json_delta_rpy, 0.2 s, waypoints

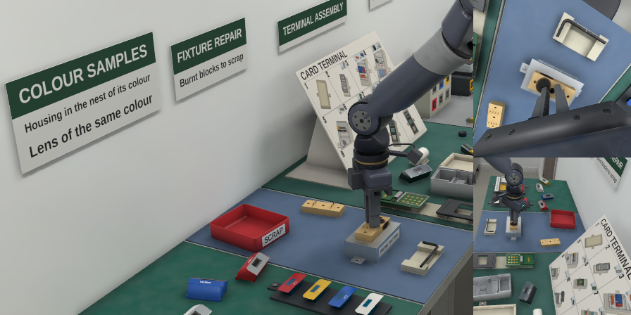R 475 -82 64, -1 0 -100, -54 84 0, 14. Base. Camera 107 1318 792, 40 -84 -37, -91 -40 -7

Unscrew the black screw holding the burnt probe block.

{"arm": {"position": {"x": 0.6, "y": 0.1, "z": 0.2}, "rotation": {"roll": 0.0, "pitch": 0.0, "yaw": -24.7}}, "base": {"forward": 0.0, "left": -0.1, "turn_left": 0.0}}
